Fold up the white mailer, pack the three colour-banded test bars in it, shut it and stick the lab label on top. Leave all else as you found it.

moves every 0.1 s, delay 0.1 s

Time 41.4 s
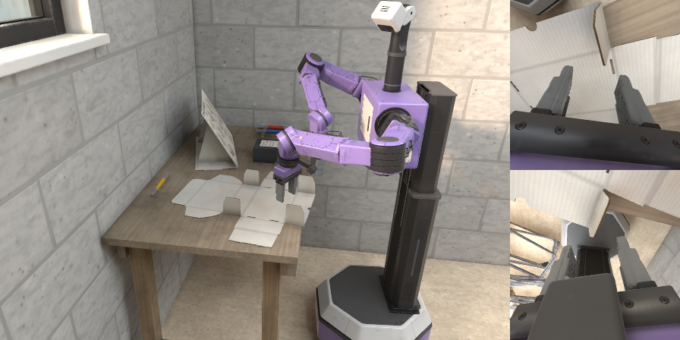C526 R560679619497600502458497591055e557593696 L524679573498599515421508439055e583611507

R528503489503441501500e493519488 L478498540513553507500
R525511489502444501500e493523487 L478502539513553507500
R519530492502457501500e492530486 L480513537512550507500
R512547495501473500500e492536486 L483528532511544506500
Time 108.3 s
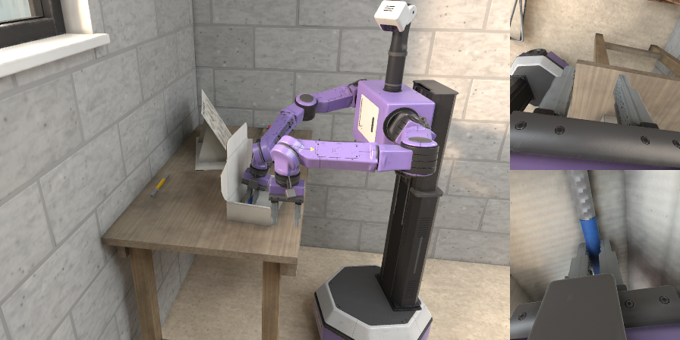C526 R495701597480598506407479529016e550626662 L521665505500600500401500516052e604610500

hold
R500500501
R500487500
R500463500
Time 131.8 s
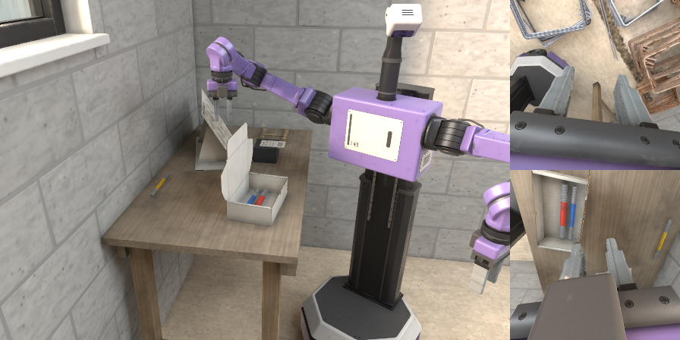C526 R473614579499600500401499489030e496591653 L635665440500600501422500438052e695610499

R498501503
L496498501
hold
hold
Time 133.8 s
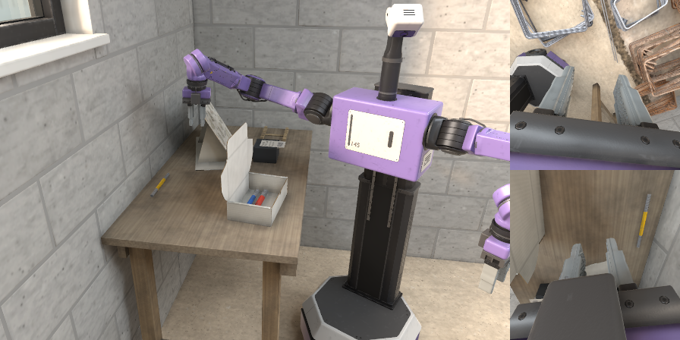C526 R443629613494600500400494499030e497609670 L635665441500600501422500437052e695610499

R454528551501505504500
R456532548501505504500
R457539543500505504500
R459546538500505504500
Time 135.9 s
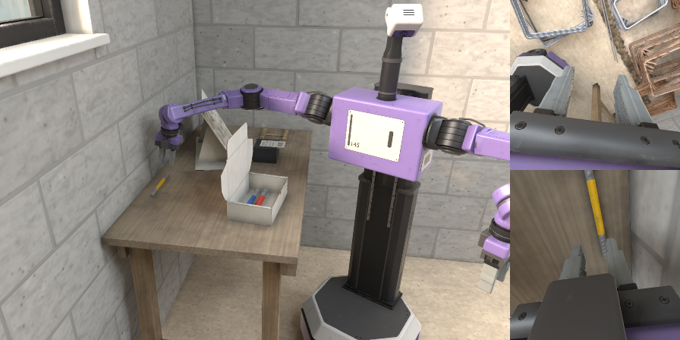C526 R408681642483598503403482517030e496617669 L635665441500600500422500437052e695610499

hold
hold
R493518492500499500500e492500485
R487536485500498500500e486501469
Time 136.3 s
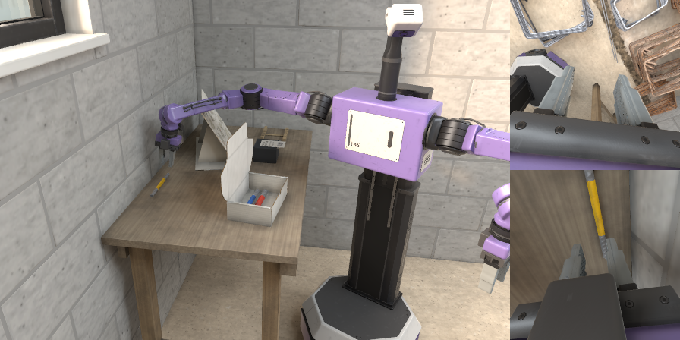C526 R408682642483598503403482517030e495617668 L635665441500600500422500437052e695610499

R485546483500497500500
R486544486
R490537493
R493530498
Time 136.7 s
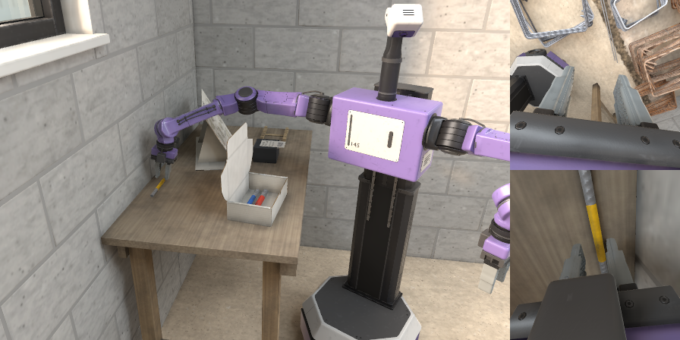C526 R403697637483599503403483514030e490619656 L635665441500600500422500437052e695610499

R496520500
hold
hold
R499501500500500500500
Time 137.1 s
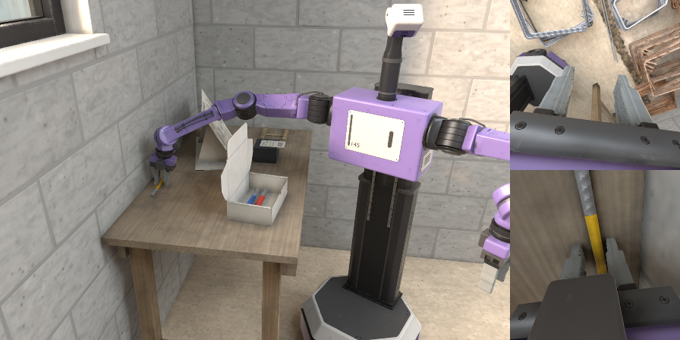C526 R402702637483598502403483514030e490621652 L635665441500600500422500437052e695610499

hold
hold
hold
R500501500500500500470
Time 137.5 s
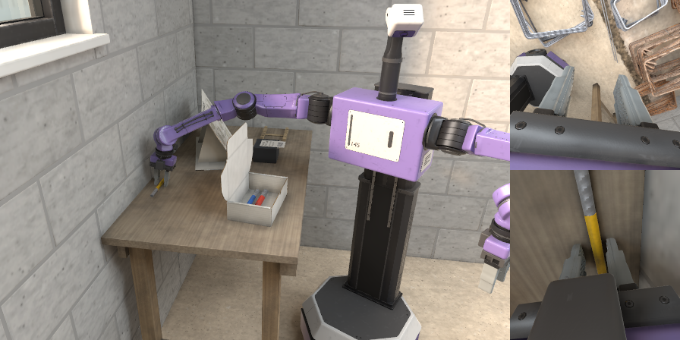C526 R402702637483599502403483514030e489622652 L635665441500600500422500437052e695610499

hold
hold
hold
R501491500
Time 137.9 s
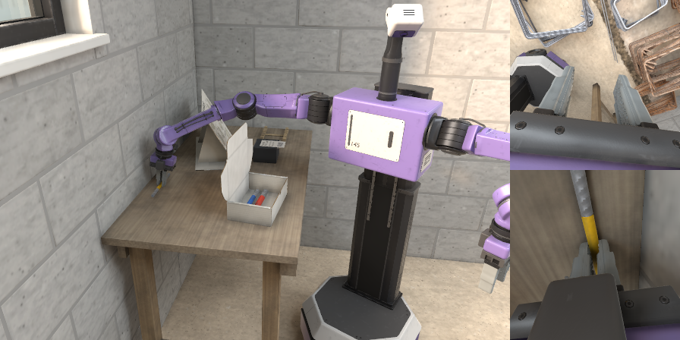C526 R402702637483599502403483514011e489622652 L635665441500600500422500437052e695610499

R502473500
R505454499
R509441497500499500500
R514435494500498499500
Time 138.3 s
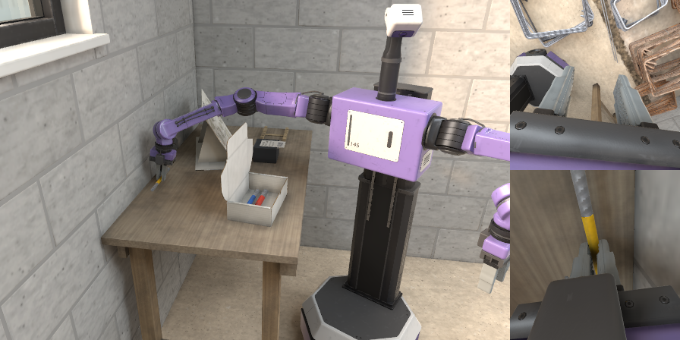C526 R403690637483599503402483514011e491617658 L635665441500600500422500437052e695610499

R518432491500496498500
R522431487500495497500
R525431485500495497500
R528430484500494497500
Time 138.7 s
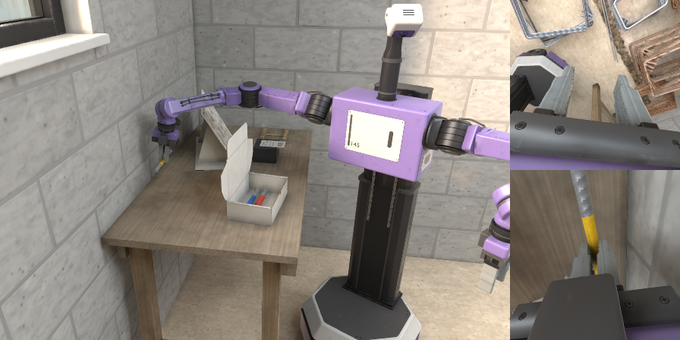C526 R410668633485599502402485509011e495613667 L635665441500600501422500437052e695610499

R530431482500494497500
R533433480501494497500
R536436476501493497500e502492501
R541441472501493496500e500492498
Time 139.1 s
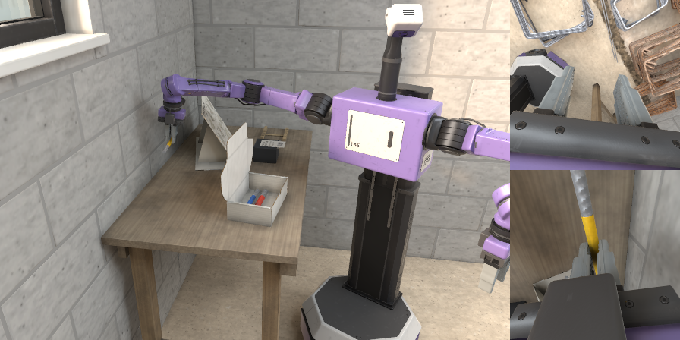C526 R420646626488599501401488503011e496611669 L635665441500600500422500437052e695610499

R545447468500493496500e500490497
R549452464500494496500
R551456462500493497500
R553459460501493496500
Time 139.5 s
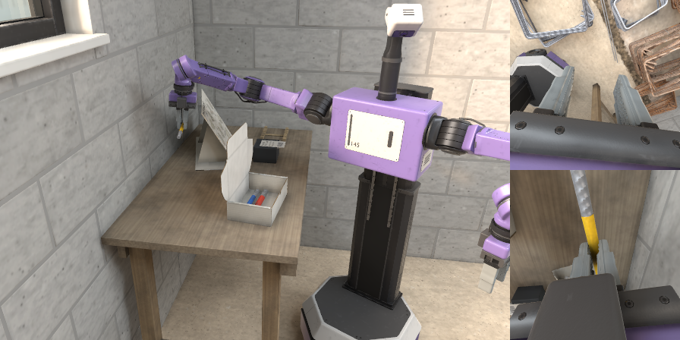C526 R436630615491600500401491495011e497608669 L635665441500600500422500437052e695610499

R554462459501493496500
R556464459500494496500
R558467459500494497500
R560472459500495497500
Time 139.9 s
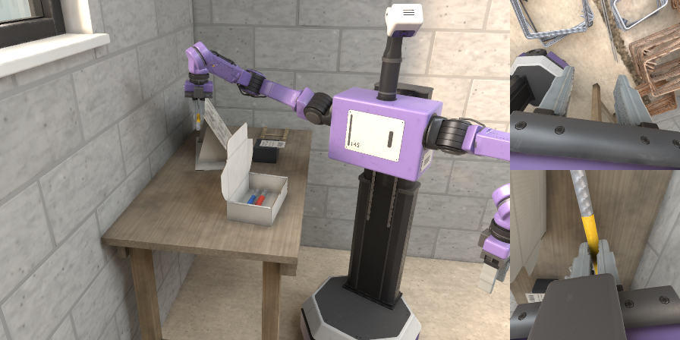C526 R454618602494600500401494488011e497600665 L635665441500600500422500437052e695610499

R562478458500496497500
R563485458500496497500e503477485
R565492459
R566497460500497498500
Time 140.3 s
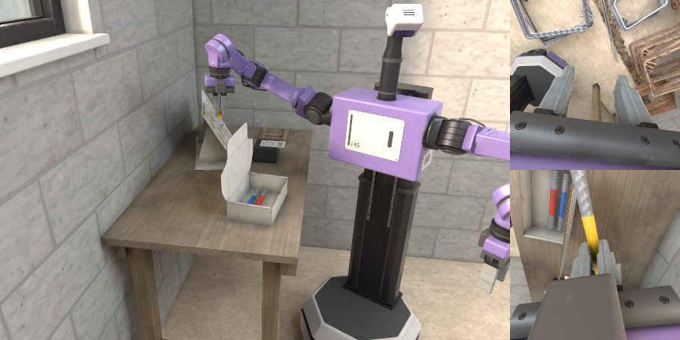C526 R474612588496600500401497483011e498591661 L635665441500600500422500437052e695610499

R567499460
R567500460500498498500e504478477
R567501460499498498500e504478473
R566502460e505478469
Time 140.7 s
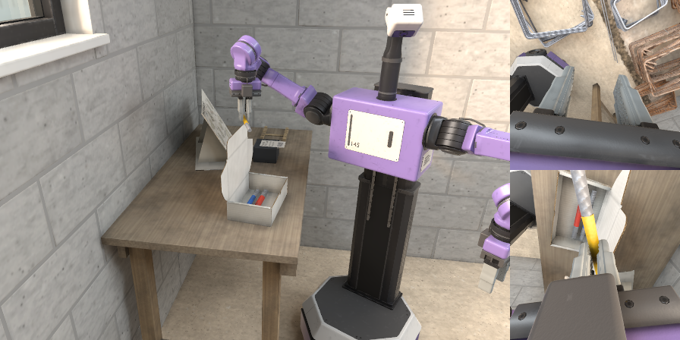C526 R496612575497600500402498481011e500584654 L635665441500600500422500437052e695610499

R566502460499498498500e508476466
R567502460500497498500e511475462
R567502460e514475459
R567502460e516476456
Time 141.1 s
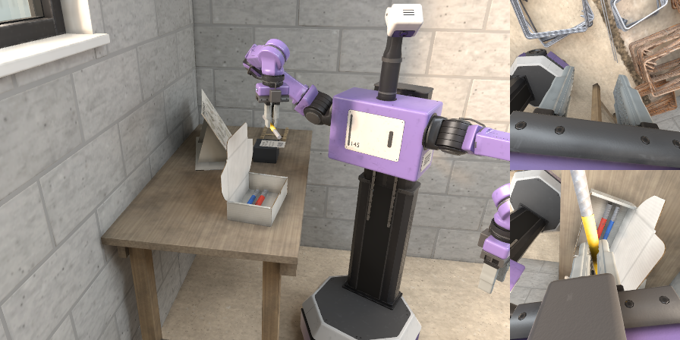C526 R517613561499600501402499479011e503575642 L635665441500600500422500437052e695610499

R567502460499498499500e519478454
R556501467499498498500
R536501479
R517500491
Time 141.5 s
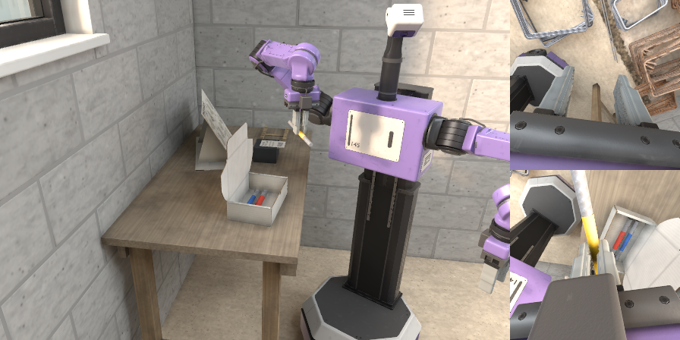C526 R536613550499600501403499477011e509569629 L636665440500600501422500437052e695610499

hold
hold
hold
hold
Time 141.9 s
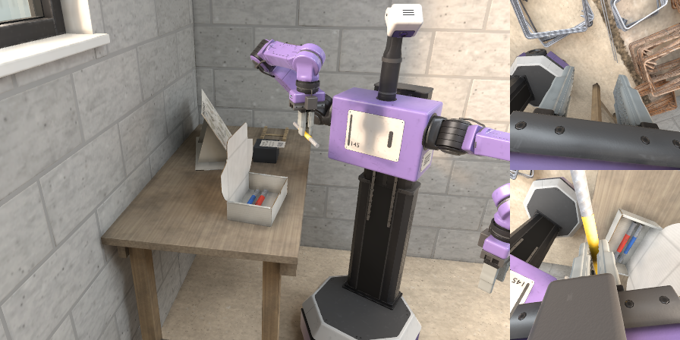C526 R537613549500600500403500477011e509569628 L635665441500600500422500437052e695610499

hold
hold
R500499501
hold
hold
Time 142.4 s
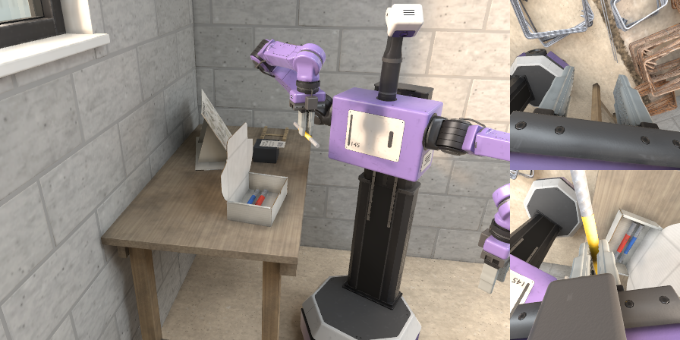C526 R537613549500600500403500477011e509569628 L635665441500600500422500437052e695610499

R501499500
hold
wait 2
B500500499
B500500497
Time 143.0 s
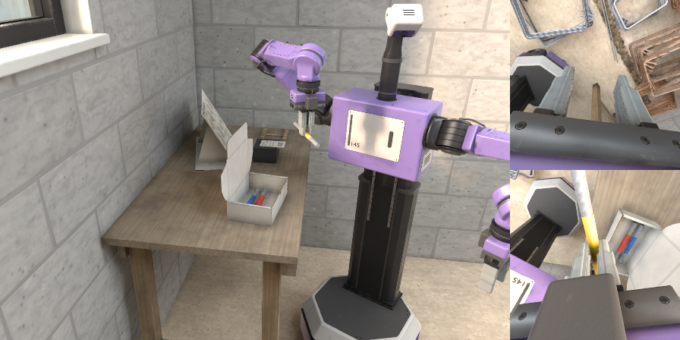C526 R537613549500600500403500477011e509569628 L635665441500600500422500437052e695610499

B500500494
B500500491
B500500489
B500500488
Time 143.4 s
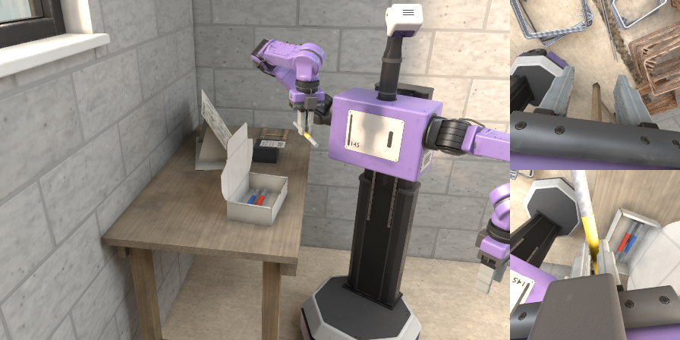C526 R536613551500600500402500479011e509569631 L632665440500600501421500439052e693610497

B500500486
B500500485
B500500484
B500500483
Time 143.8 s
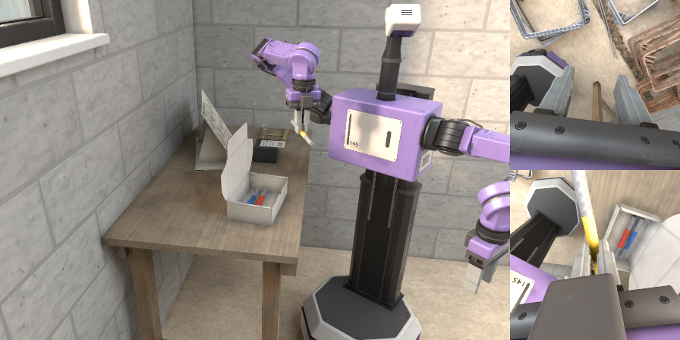C526 R534613554500600500401500483011e510569635 L625665440500600501419500442052e688610494

B500500482
B500500482
B500500483
B500500483
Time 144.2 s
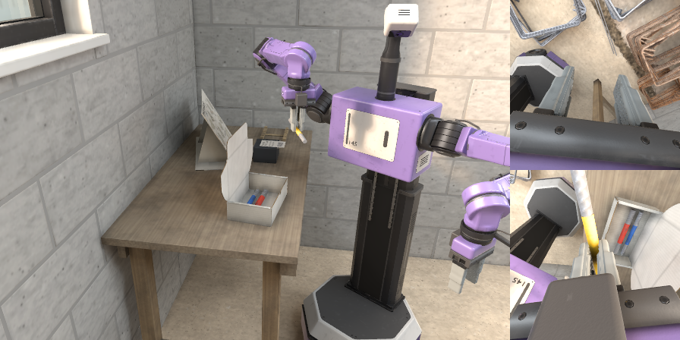C526 R531613559500600500401500488011e512569641 L616665440500600500416500446052e682610491

B500500484
B500500485
B500500487
B500500489
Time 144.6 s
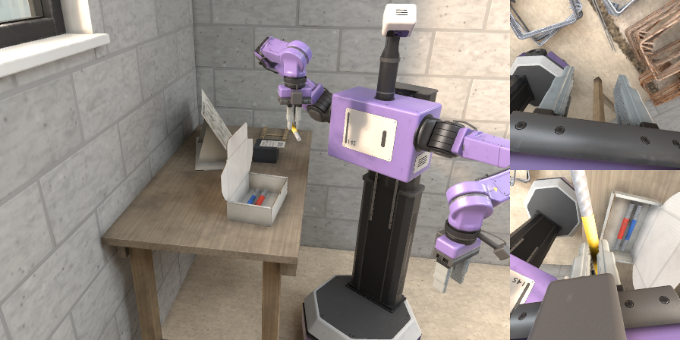C526 R528613563500600500400500493011e513569646 L608665440500600500413500450052e676610488

B500500491
B500500493
B500500495
B500500497
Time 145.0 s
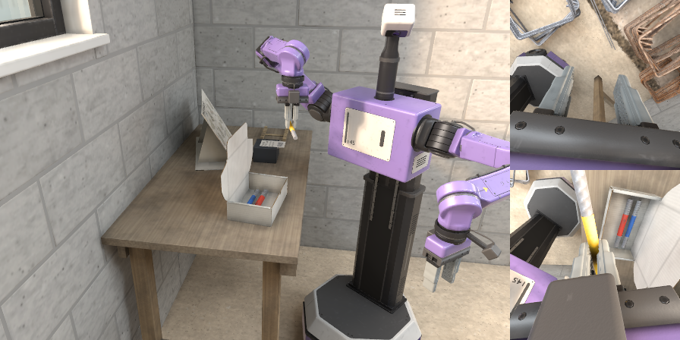C526 R527613565500600500400500495011e514569648 L604665441500600500412500452052e673610487

hold
hold
hold
hold
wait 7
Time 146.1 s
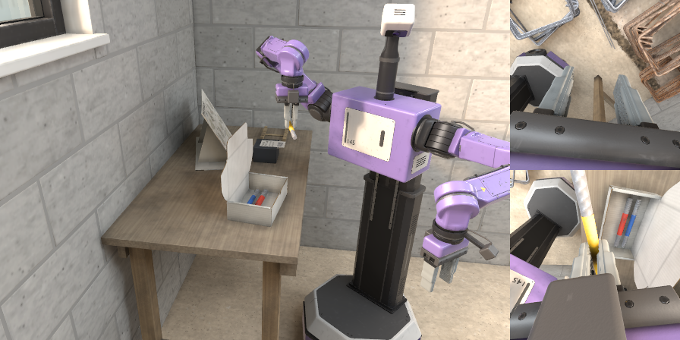C526 R527613566500600500400500495011e514569648 L603665441500600500412500453052e673610487

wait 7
R493519513500505501500
R485539526500510503500
R480555536501514504500e483524535
R478560540501514504500
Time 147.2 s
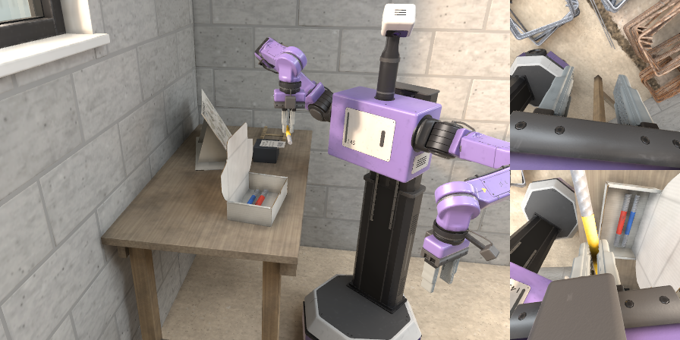C526 R523623572498600500400498504011e511573655 L604665441500600501412500453052e673610487

R479562538501514504500
R481563535501513504500
R483565530501512504500e487532525
R486568527501511503500e487534519
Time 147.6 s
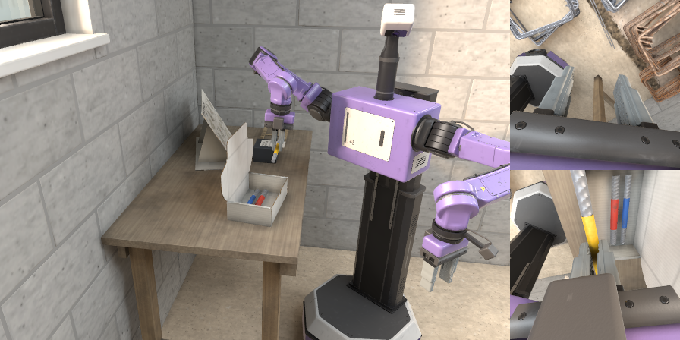C526 R516645584493600502402493520011e506583666 L603665441500600501412500453052e673610487

R488570521501509503500e486533511
R491572516500507502500
R494570510500505502500
R496569507500504501500
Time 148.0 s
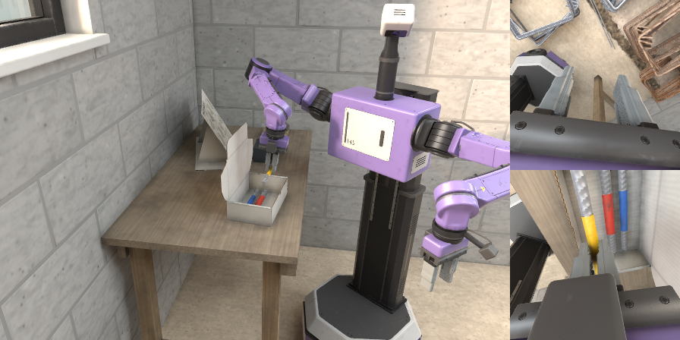C526 R513669590491600503405490529011e502593668 L603665441500600500412500453052e673610487

R498564504500502501500e488524488
R499560502
R500553501
R500546501
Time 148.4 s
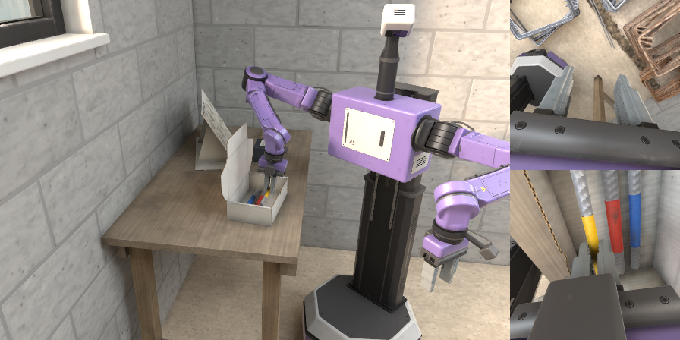C526 R512690591490599504405490531011e498601663 L603665441500600500412500453052e673610487

R500536500
R500527500
R500516500
R500508500
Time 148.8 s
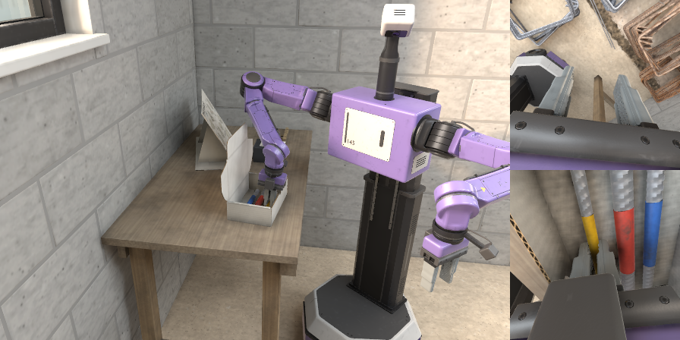C526 R512701591490599504405490531011e496604659 L603665441500600500412500453052e673610487

hold
hold
hold
R500501500500500500511
hold
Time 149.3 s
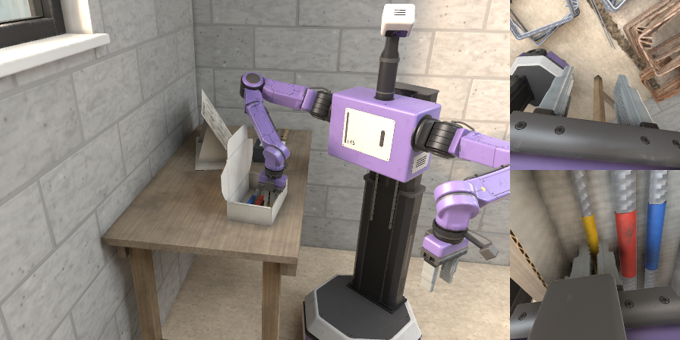C526 R512701591490599503405489531014e496604659 L603665441500600500412500453052e673610487

hold
hold
R501489499e501499505 L505489504500499500500
R502471499e504491511 L513471510500498500500
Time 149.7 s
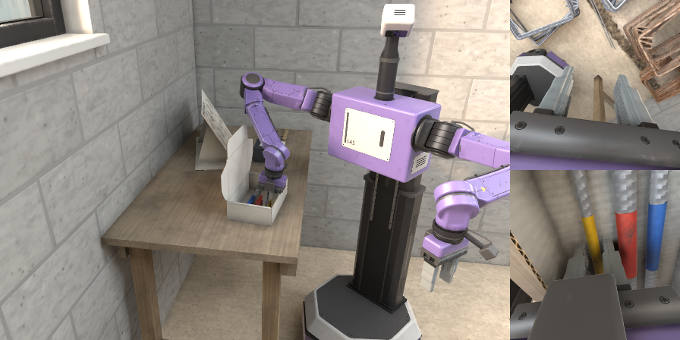C526 R512701591490599503405489531022e496604659 L604665441500600501412500453052e674610487

R504453498e507484516 L520453516500497500500
R506444499 L525443520500496500500
R508440498500498500500 L526440522500496500500
R508438497501494499500 L526439521500496500500
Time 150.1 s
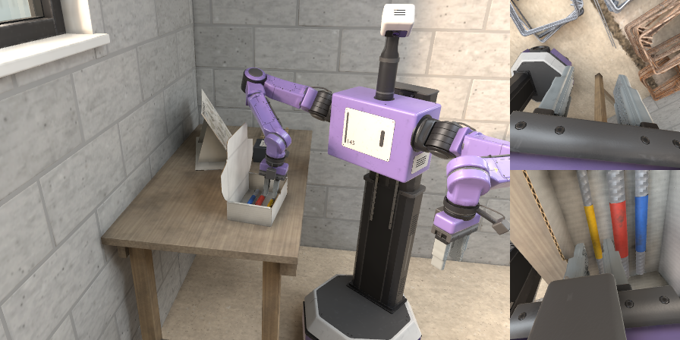C526 R514684591490599503405489530022e499598664 L611648447500600500414500449052e681610490

R509436494501487498500e511478510 L526439521500496499500
R511434491501478497500e510480507 L526439521500496499500
R514433488501471496500e509481503 L521450517
R515432487501466496500e509480498 L513469510
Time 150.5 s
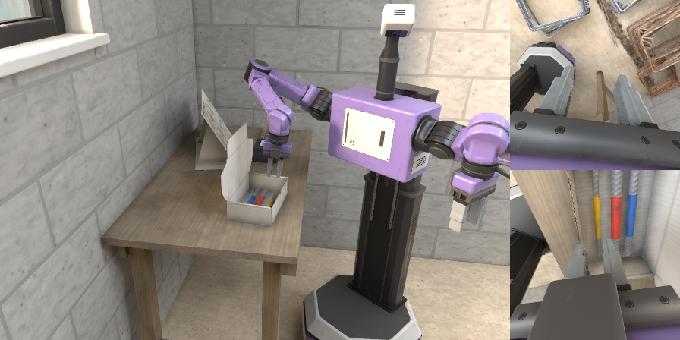C526 R517662588492600501401492510022e502591667 L619628454499600499416499445052e685608493

R515432486501464496500e508480495 L506487504
R515432486501463496500e508480492
R515432486501463495500
R515431486501463495500
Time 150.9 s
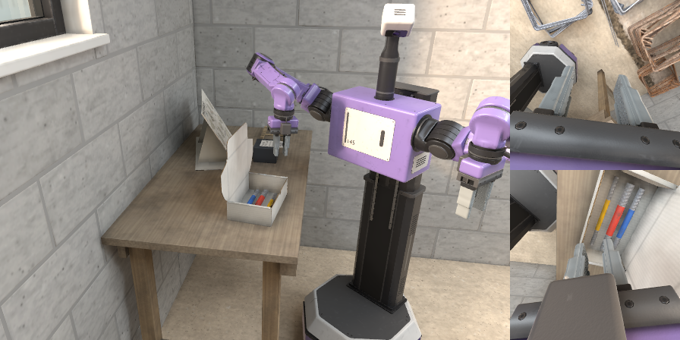C526 R522640583496600499405496469022e505584666 L621625455500600500416500445052e685608493

R513443489501469496500
R509464493
R504484497
hold
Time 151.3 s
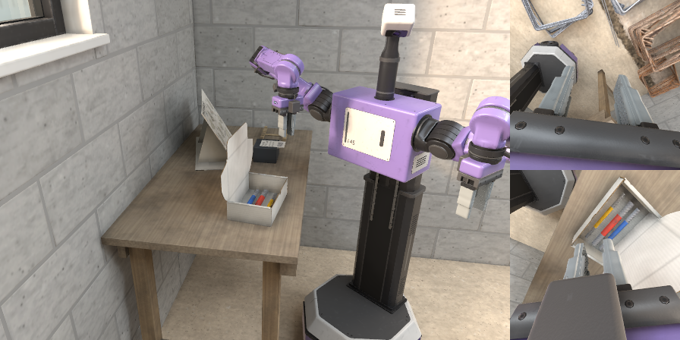C526 R526625581500600500416500445022e508579662 L621625455500600500417500445052e685607493

hold
hold
hold
hold
B497500505
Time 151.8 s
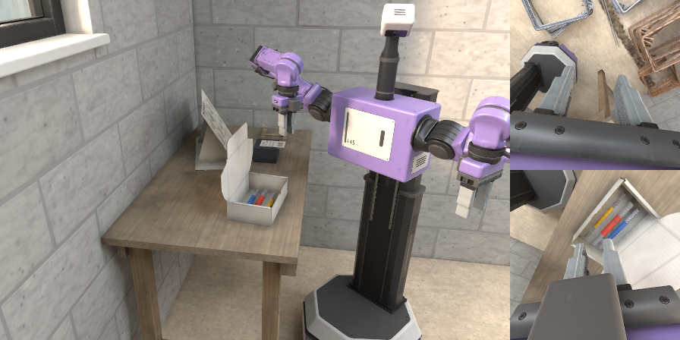C526 R525625580500600500416500445022e508579662 L621625455500600500417500445052e685607493

B487500518
R501500500500499500500 B473499537
L506498502 B462498553
L508497504499499501500 B457498561
